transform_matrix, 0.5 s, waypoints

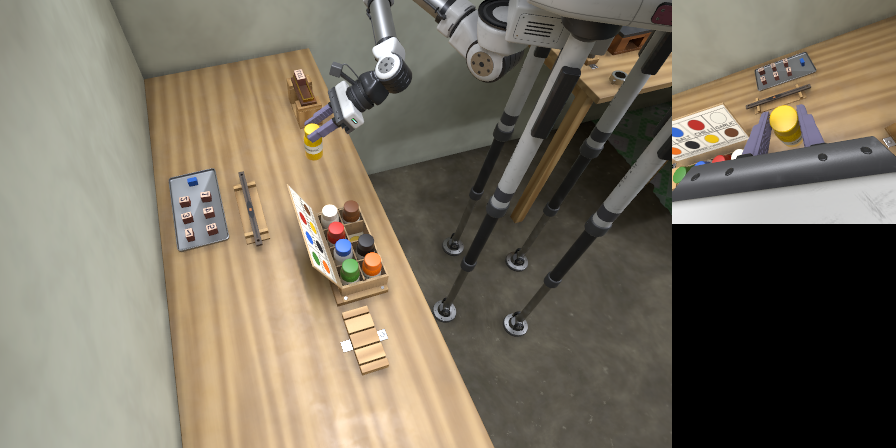R 617 287 1023, 73 37 -57, 44 -90 -1, 36. Base. Camera 356 1015 1755, 15 -55 -82, -96 -26 0
matrix: 0.522 0.438 0.732 0.617 0.241 -0.899 0.366 0.287 0.818 -0.014 -0.575 1.023; gripper: 0.036
base: 0.000 0.000 0.000

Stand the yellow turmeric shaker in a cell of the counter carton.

matrix: 0.502 0.506 0.701 0.530 0.282 -0.862 0.421 0.377 0.818 -0.013 -0.575 1.023; gripper: 0.000
